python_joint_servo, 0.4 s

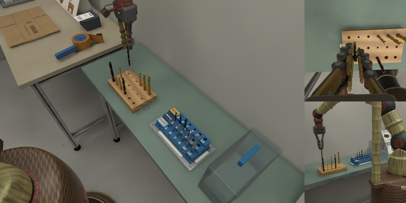R joints -40 28 17 73 0 62 26, 555 440 1080, 0 0 -100, 23 -97 0, 8. Torso joints 261. Camera 360 -275 1576, 25 59 -77, 92 -40 -1
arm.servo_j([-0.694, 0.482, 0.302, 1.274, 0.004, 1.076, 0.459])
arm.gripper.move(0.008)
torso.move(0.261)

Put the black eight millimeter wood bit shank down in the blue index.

arm.servo_j([-0.576, 0.366, 0.291, 1.346, 0.002, 1.138, 0.343])
arm.gripper.move(0.000)
